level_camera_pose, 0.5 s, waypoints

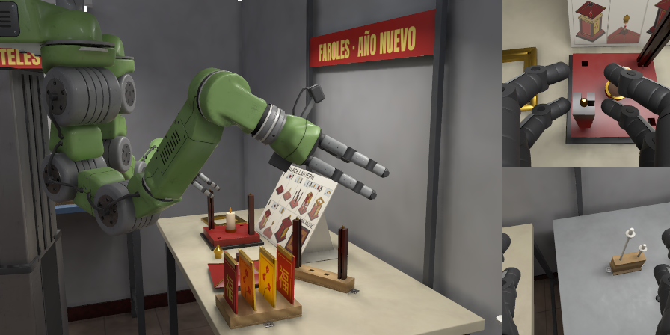R 166 138 755, 86 50 13, 15 -1 -99, 126, tips 18 -74 147, 18 74 147, -18 74 147, -18 -74 147. L -156 387 1792, 73 65 23, 29 2 -96, 29, tips 18 23 147, 18 -22 146, -18 -23 146, -18 23 147. Base. Camera 576, 0 17 99, 100 2 0
R542535439586550513515499401126t500500500i500500500m500500500r500500500 L461597698573565523529502404029t500500500i500500500m500500500r500500500 B500500500

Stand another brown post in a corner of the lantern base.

L466585692573565521526501403029r500501500
